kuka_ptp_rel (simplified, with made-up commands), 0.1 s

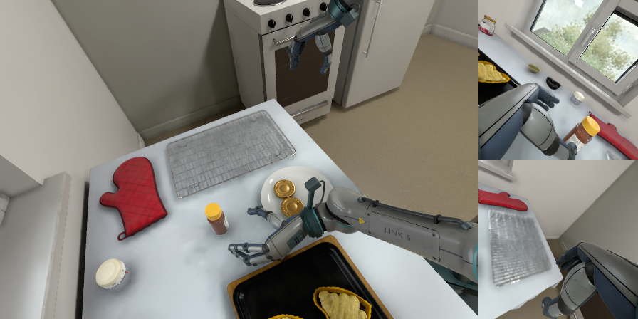R joints 130 13 59 87 -66 -77 102, 603 16 1014, 1 0 -100, 99 -17 1, 65, tips 14 7 122, 21 88 123, 4 88 123, -13 88 120, -28 88 105. L joints 99 64 45 98 -25 74 4, 650 429 848, 95 -8 -30, -8 -100 1, 80, tips 15 0 122, 21 -95 122, 4 -95 123, -12 -95 119, -28 -94 102. Torso joints 744. Camera 502 616 1352, 35 -56 -75, -92 -37 -15

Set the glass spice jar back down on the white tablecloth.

R: PTP_REL {A1 0.04, A2 0.01, A3 0.00, A4 0.06, A5 0.00, A6 -0.01, A7 0.04}
R: GRIP(65.7)
L: PTP_REL {A1 0.49, A2 0.73, A3 -0.15, A4 0.86, A5 -0.23, A6 0.23, A7 -0.49}
L: GRIP(80.0)
